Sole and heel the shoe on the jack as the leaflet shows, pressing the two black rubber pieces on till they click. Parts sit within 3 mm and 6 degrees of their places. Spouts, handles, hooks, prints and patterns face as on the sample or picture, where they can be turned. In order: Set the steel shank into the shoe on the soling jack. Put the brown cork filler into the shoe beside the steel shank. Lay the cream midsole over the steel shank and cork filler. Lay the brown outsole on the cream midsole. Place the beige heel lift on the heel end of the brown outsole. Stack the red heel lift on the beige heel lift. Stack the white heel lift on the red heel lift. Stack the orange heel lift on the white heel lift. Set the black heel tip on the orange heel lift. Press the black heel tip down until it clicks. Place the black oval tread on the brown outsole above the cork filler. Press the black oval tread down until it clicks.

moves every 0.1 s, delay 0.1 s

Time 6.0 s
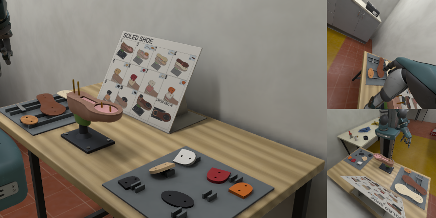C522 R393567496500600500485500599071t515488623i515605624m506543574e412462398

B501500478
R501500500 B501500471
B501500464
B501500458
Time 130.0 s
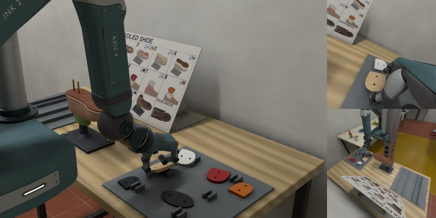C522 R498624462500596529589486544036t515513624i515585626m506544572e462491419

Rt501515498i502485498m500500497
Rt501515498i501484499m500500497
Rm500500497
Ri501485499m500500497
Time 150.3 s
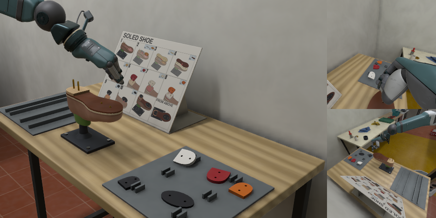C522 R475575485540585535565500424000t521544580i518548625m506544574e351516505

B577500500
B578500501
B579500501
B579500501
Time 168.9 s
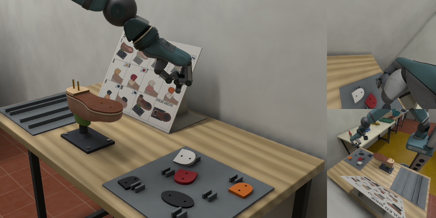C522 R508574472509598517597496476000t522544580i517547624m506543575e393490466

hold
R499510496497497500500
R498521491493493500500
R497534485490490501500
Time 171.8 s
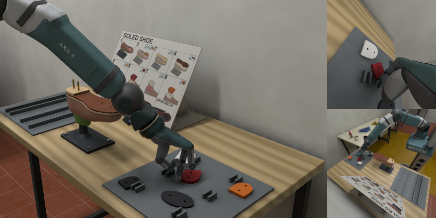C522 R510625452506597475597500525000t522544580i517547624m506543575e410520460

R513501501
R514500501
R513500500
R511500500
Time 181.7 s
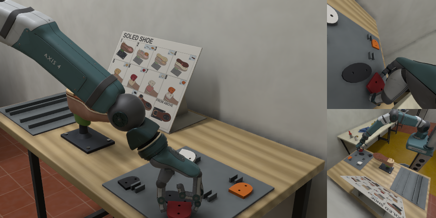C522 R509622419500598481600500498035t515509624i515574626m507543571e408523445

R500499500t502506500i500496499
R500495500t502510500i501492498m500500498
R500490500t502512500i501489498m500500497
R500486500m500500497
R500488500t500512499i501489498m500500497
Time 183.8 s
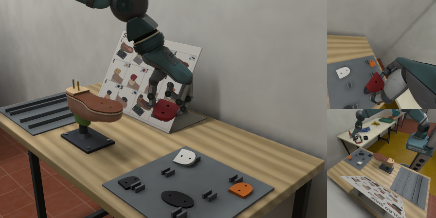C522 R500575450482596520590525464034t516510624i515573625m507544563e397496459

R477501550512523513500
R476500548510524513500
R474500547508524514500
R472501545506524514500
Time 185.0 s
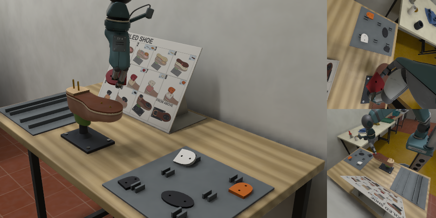C522 R464575504480580557499558419034t516510624i515573625m507544563e389487481

R463499530489521511500
R462499528487520510500
R461499527485519510500
R461499526483519509500
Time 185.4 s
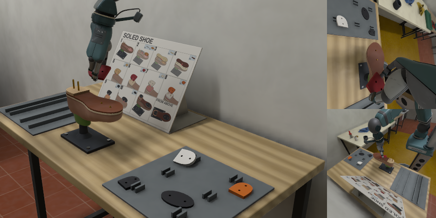C522 R449575516484586549466542415034t516510624i515573625m507544563e385485489

R461499524482518508500
R461500522481517506500
R462500520480516505500
R468499516481513503500
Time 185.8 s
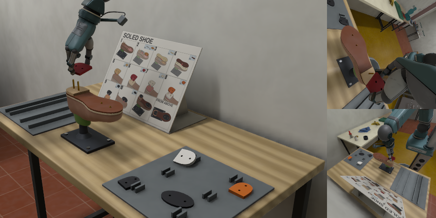C522 R433575526486595529442516420034t516510624i515573625m507544563e381486497

R475499511485510502500t499511499i501488498m500501499
R486500505492505501500
R495500500497502501500
hold
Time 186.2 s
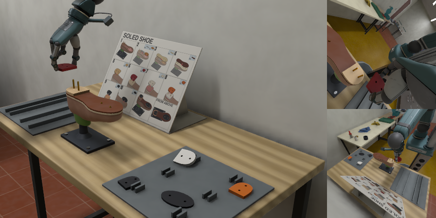C522 R423575529486598513433500426034t515510624i515573625m507545562e379487501

hold
hold
hold
B505500500
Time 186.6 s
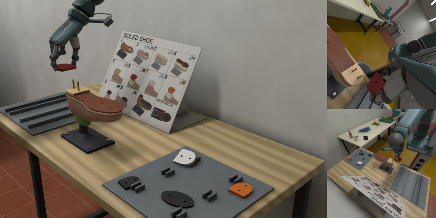C522 R424575529486598513433500426034t515510624i515573625m507545562e380487501

B516500500
B530500500
B535500499
B529500499
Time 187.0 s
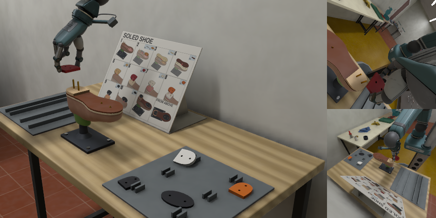C522 R431575522486598513433500426034t515510624i515573625m507545562e386487494

hold
hold
hold
hold
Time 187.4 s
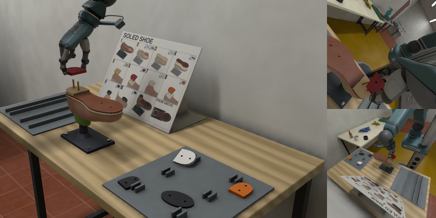C522 R433575520486598513433500426034t515510624i515573625m507545562e389487491

Rt501512499i501489498
R500500500
hold
hold
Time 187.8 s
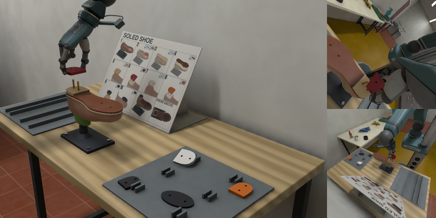C522 R433575519486598513433500426034t515510624i515573625m507545562e389487491

R502505497
R504511496500501500500
R504512496
R503510497500501500500
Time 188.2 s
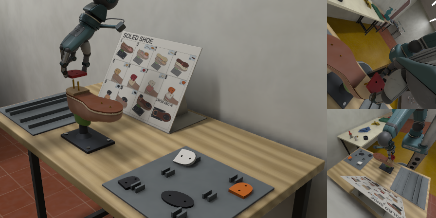C522 R434578518486598513432500427034t515510624i515573625m507545562e390488491

hold
hold
hold
R499501500500500499500
R499502500
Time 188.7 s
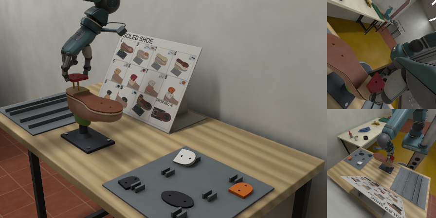C522 R435580518486598513432500427034t515510624i515573625m507545562e391489491

R499503500
R500503500
R500503500
R500502500
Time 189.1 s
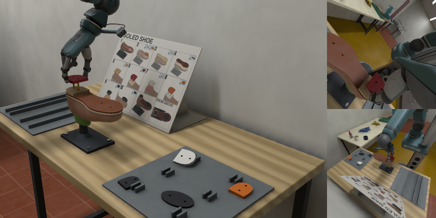C522 R434581518486598513432500427034t515510624i515573625m507545562e391489491

R500502500
R500503500
hold
hold
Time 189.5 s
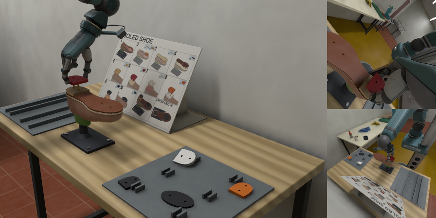C522 R434582518486598513432500427034t515510624i514573625m507545562e391489492

hold
R500504499501500499500t502511500
R500508499
R500509500501500499500
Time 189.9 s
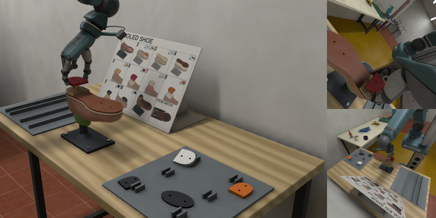C522 R434583518487598514432502427034t515510624i514573625m507545562e391489492

R500509500
R500510500
R501510500
hold
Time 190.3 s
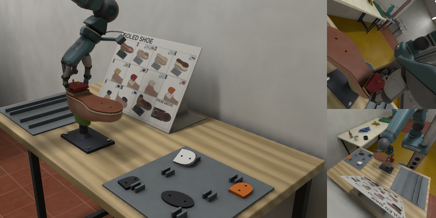C522 R434587518487598514432502427034t515510625i514573625m507545562e392491492

hold
R500500500
hold
Rt501509500i501491499
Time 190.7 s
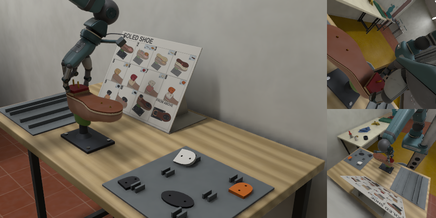C522 R434588518487598514432502427034t515510625i514574625m507545562e393491492

Rt500503500i500497500
Rt500499500i500501500
Rt500497500i500503500
Rt500495500i500505500
Rt501493500i501512500m500499505
Rt501498500i501509500m500499506
Rt501503500m500500506
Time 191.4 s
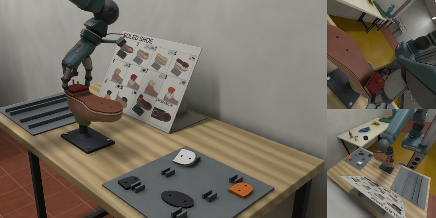C522 R435588518488598514432502427045t515504625i515583626m507545565e393491492

Rt500504500m500500506
Rm500499505
Rm500499504
Rt500501500m500499503
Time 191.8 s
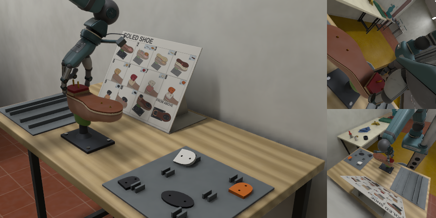C522 R435588518488598514432502427042t515507625i515586626m507544572e393491492

hold
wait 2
R500499500
R500498499
R500494499
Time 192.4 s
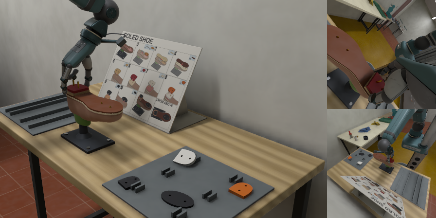C522 R435588518488598515432502427041t515508625i515586626m507543574e393491492

R500491500
R500489500
R500488500
R504488499503498499500
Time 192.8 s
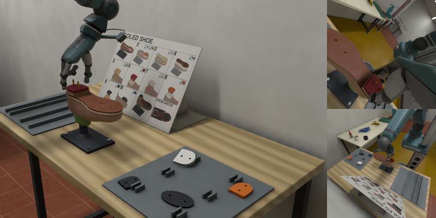C522 R435584518488598515432502427041t515508625i515586626m507543574e391489492

R509487497507496497500
R516482495511494494500
R520479494513493492500
R518480495512493492500
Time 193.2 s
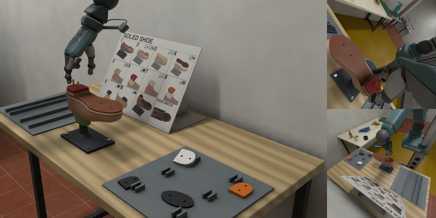C522 R441577517493596527438517423041t515508625i515586626m506543574e389484487

R513485496508495494500
R507492498504497497500
hold
hold
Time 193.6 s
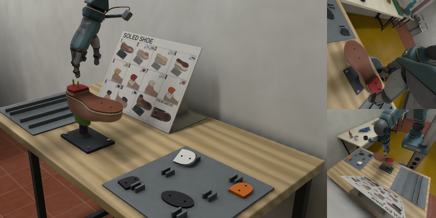C522 R445573516496594534443526422041t515508625i515586626m506543574e387481484

hold
B501500500
B507500500
B516500500
R501500499 B520500500
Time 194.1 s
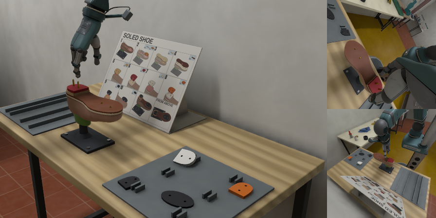C522 R445573515497594534443526422041t515508625i515586626m506543574e389481482

B514500500
hold
R498499502500500499500
hold
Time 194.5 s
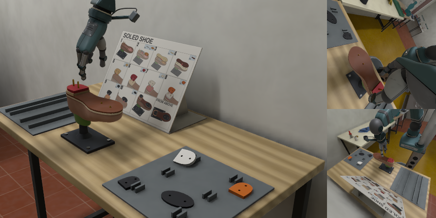C522 R449573511496594534443526422041t515508625i515586626m507543574e391481479

R500500499
hold
hold
hold
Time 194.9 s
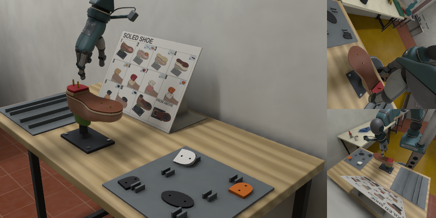C522 R449573512497594534443527422041t515508625i515586626m507543574e391481479

hold
R507492497504497496500
R516485494509493492500
R527482490513488487500
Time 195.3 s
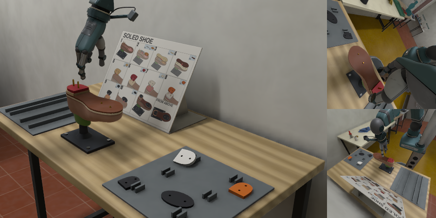C522 R451571511499593538446531422041t515508625i515586626m507543574e389479477

R534487487515484482500
R538504485514482479500
R538522484512482478500
R538533483509481477500
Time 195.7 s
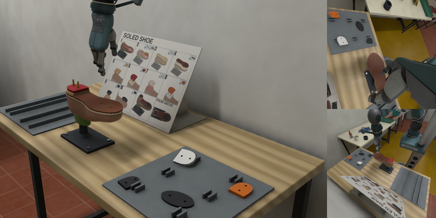C522 R465569506510582556475557421041t515508625i515586626m507543574e387476470

R538536482506481475500
R537537480504482474500
R537537478501482474500
R538537476498483473500
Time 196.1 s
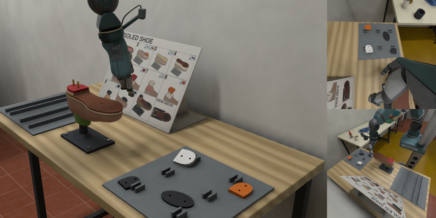C522 R481583500520572566517564425041t515508625i515586626m507543574e392479467

R538536475495483472500
R536536473493484472500
R536537471490485472500
R536537470488487472500
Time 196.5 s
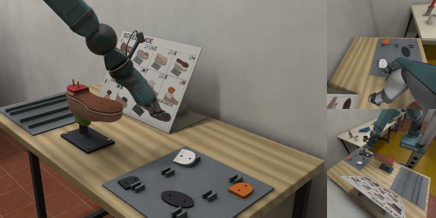C522 R496597491530568566556544429041t515508625i515586626m507543574e404488464

R534537469486488473500
R530536471485490475500
R526534474486493478500
R518527481490496485500
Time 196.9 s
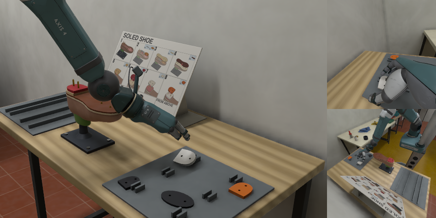C522 R510611479544568559576506435041t515508625i515586626m507543574e416505460

R509518490495498492500
R502509495
hold
hold
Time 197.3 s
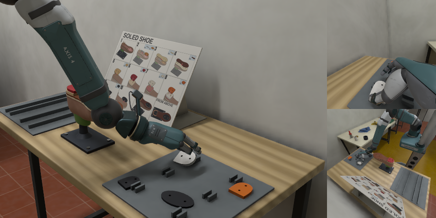C522 R514617476550567555578494437041t515508625i515586626m507543574e419511459

hold
R500504500
R500509500
R501514500
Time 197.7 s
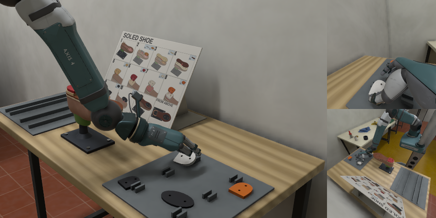C522 R514619475550567555578494437041t515508625i515586626m507543574e420512459

R501515499500500500500
R500513499
R500509499
hold
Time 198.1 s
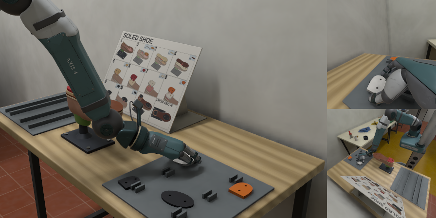C522 R514624475550567555578494437041t515508625i515586626m507543574e422516459

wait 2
Rt500503500i500496500
hold
Ri500496500
Rt500503500i500495500
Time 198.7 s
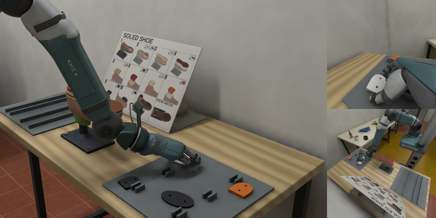C522 R515624475550567555578494437037t515510625i515582626m507543574e422517459

Rt500503500
Rt500503500i500495500
Rt500500499i500498500
Rt500505499i500494499m500500498
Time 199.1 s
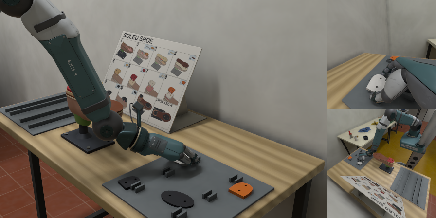C522 R515624475550567555578494437034t515511625i515579626m507543574e422517459

Rt501510499i501490499m500500497
Rt501512499i501489498m500500497
Rt500514499i501487498m500500497
Rm500500497
Rm500500497
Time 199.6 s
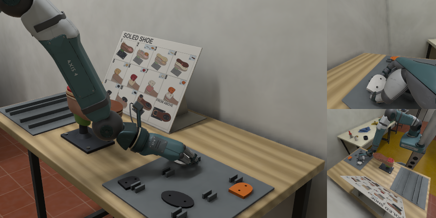C522 R515624475550567555578494437033t515512624i515577625m507543571e422517459

Rt501513499m500500497
hold
R500499500m500500497
R500497500
R500495500m500500497
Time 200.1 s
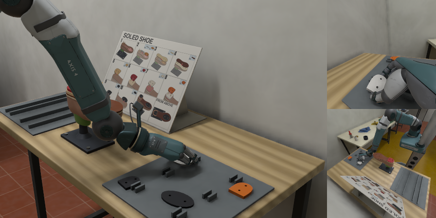C522 R515624475550567555578494437033t515512624i515577625m507543566e422516459

R499495500
R497495496498499501500
R493496490494498505500m500501499
R489497485490497508500
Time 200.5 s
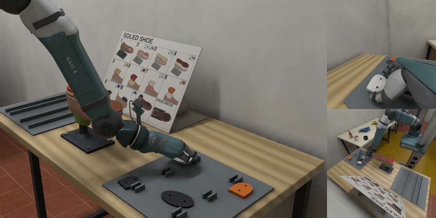C522 R514622474549568554578494438033t515512624i515577625m507543564e421513458

R486497481488495511500
R484498479487494513500
R484497478487493513500
R485500481489493512500
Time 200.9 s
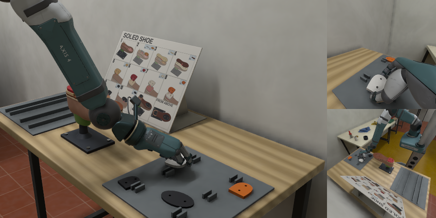C522 R508622466534583544583496444033t517513624i515577625m507544563e417506455

R489501486492494509500
R493504492498499504500
R496503496505506497500
R498502497511511493500
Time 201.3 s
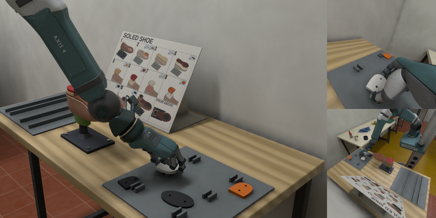C522 R503623461524589539585500448033t516513624i515577625m507544563e416504453

R498501498513512491500
R498502498512511491500
R497503498512510490500
R497502499512509490500
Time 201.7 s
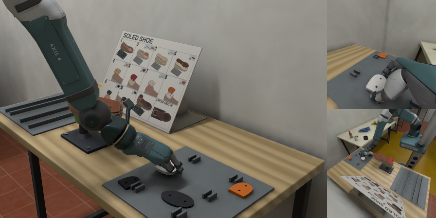C522 R503623461541578548576500435033t516513624i515577625m507544563e418507452

R497502499511508490500t499513499m500501499
R498502499509506492500
R499502499505503495500
R500501500t500507499i501494499
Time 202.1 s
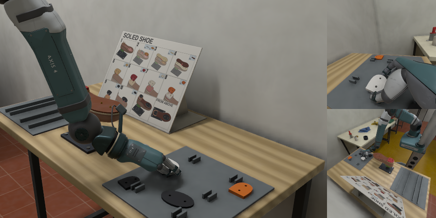C522 R503623460555565553569501428033t515512624i515577625m507545563e419510452

Rt501500500i500501500m500499501
Rt501498500i500502500
Rt501496500i500504500
Rt500494500i500507500m500500503
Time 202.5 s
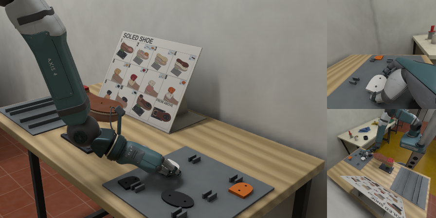C522 R503623460556564553569500428036t515511624i515579625m507544563e420510452

Ri500507500m500500506
Rt499499500i500504500m500499507
Rt500501500m500499507
Rm500500505
